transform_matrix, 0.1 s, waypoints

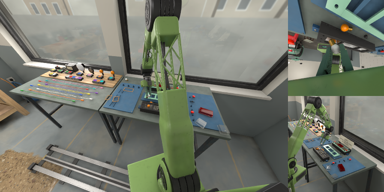R 601 -38 909, -68 10 -73, 14 -96 -26, 23. Base. Head -16 42. Camera 21 172 1474, 71 -20 -67, -28 -96 0
matrix: 0.721 0.135 -0.679 0.601 0.276 -0.956 0.102 -0.038 -0.636 -0.261 -0.727 0.909; gripper: 0.023
base: 0.000 0.000 0.000
head: -0.279 0.735

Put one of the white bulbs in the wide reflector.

matrix: 0.680 0.018 -0.733 0.570 0.114 -0.990 0.082 -0.059 -0.724 -0.139 -0.676 0.915; gripper: 0.013
head: -0.289 0.733
